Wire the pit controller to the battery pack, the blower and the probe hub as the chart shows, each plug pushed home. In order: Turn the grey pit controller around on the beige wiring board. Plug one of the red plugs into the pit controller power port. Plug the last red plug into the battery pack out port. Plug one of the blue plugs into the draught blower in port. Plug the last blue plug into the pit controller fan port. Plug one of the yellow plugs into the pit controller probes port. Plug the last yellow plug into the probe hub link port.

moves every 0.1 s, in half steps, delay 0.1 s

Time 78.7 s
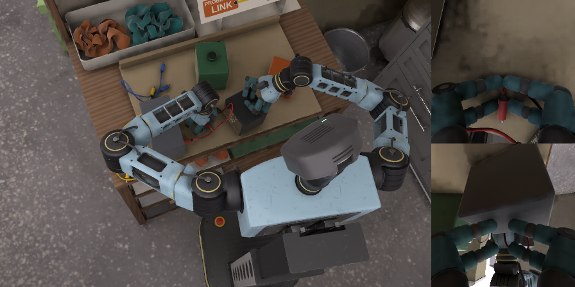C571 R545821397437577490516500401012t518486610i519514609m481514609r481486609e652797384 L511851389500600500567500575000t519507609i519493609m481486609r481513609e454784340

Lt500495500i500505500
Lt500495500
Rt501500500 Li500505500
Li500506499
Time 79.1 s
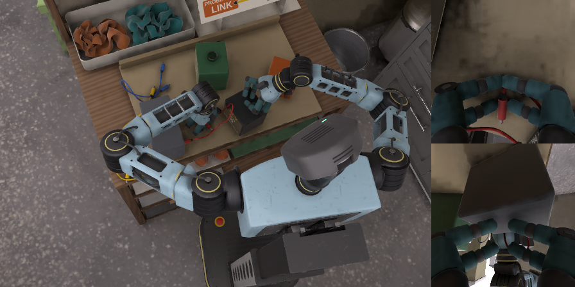C571 R545821397437577490516501401012t518486610i519514609m481514609r481486609e652797384 L511850389500600500567500575000t519504610i519493610m481486609r481513609e454783340

Ri500501501
Lt500498498i500502498m500501499r500499500
Lt500496497i500505496m500504498r500497498
Rt500499500 Lt500495495i500507494m500506496r500494496
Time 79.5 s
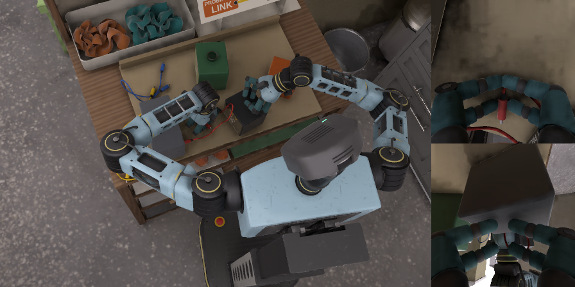C571 R545821397437577490516500401011t519486609i519514609m481514609r481486609e652797384 L511850389500600500567500575000t519504610i519493610m481486609r481513609e454783340

Lt500495496m500506496
Lm500505497r500495497
hold
hold
Ri500501501
hold
Rt499499501
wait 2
L496498502
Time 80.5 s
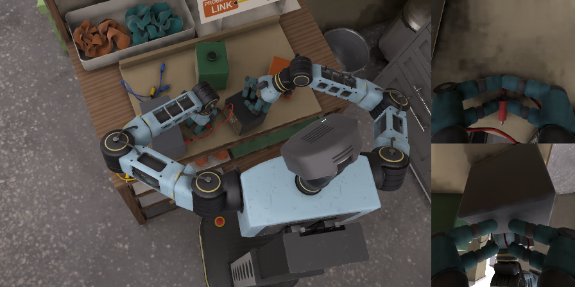C571 R545821397437577490516500401012t518486609i519514609m481514609r481486609e652797384 L511851389500600500567500575000t519504609i519493609m481488608r481512608e454784340

L492492504
L485490511
L481488516
L481480516
